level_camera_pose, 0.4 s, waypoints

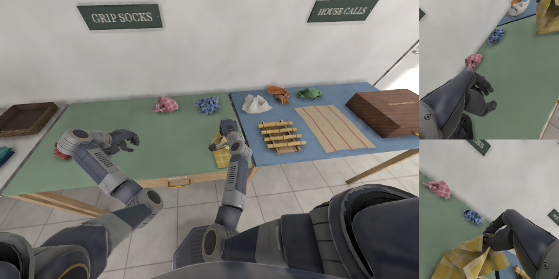R 68 552 499, -10 82 57, -14 -58 80, 0, tips 17 38 125, 21 51 126, 8 50 127, -13 47 122, -28 49 109. L -363 549 383, 3 100 8, -36 9 -93, 21, tips 15 -29 124, 21 -65 125, 4 -65 125, -13 -65 122, -27 -68 109. Base. Camera 1492, 0 79 61, 100 0 0
R517638375490582557486442580000t500500500i500500500m500500500r500500500l500500500 L409637346503600508464509407021t500500500i500500500m500500500r500500500l500500500 B500500500

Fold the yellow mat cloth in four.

R517639374t503535483i497479490m496489493 Lm500500501
